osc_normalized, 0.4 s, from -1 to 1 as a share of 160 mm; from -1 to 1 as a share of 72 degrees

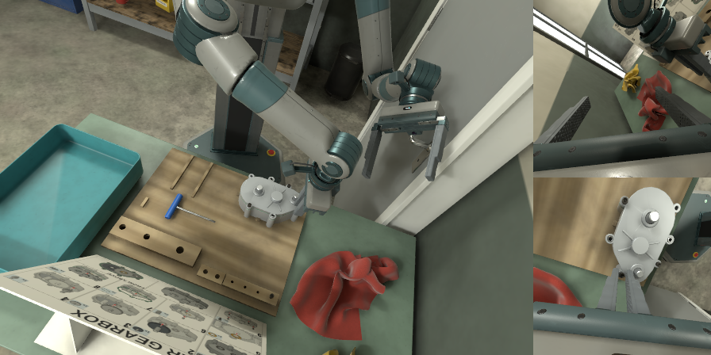R 629 124 76, -14 -2 -99, -98 15 13, 15. L 643 289 268, 88 -32 -36, -48 -55 -68, 128. Base. Camera 1041 -102 757, -58 17 -79, 4 98 18

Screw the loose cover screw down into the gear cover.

[-0.001, -0.001, 0.003, 0.087, 0.019, 0.618, 0.77, 0.000, 0.000, 0.000, 0.000, 0.000, 0.000, -1.00, 0.000, 0.000, 0.000]
